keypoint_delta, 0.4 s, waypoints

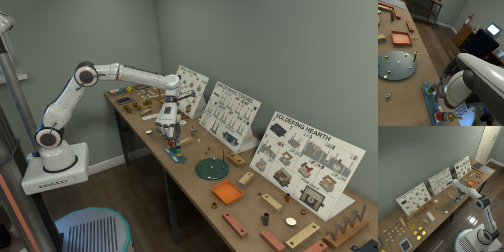R -113 707 1163, 10 100 -2, -30 1 -95, 6, tips 23 46 155, 25 83 158, 9 64 89, -14 61 79, -32 59 72. Base. Camera 827, -3 48 88, 100 7 0

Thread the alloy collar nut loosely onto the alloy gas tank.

R506502508498500478482500504t501509496i501492496m500499500r499500500l501500500 B500500500
